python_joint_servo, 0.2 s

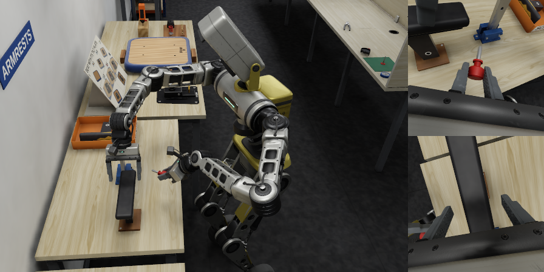R joints 97 4 -98 58 -74 69 -17, 557 57 193, 11 31 -94, 93 -36 -1, 90. L joints 80 55 -97 132 -135 43 43, 412 61 154, 48 -57 -67, -77 -64 0, 26. Torso joints 393. Base. Camera 744 1082 1171, -34 -71 -61, -91 42 2
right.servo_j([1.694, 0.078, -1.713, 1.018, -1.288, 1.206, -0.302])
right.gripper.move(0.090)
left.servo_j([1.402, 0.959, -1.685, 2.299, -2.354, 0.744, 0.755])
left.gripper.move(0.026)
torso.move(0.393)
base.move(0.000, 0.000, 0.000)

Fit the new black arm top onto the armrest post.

right.servo_j([1.662, 0.050, -1.699, 1.000, -1.307, 1.128, -0.307])
left.servo_j([1.402, 0.960, -1.685, 2.299, -2.354, 0.743, 0.755])
left.gripper.move(0.000)
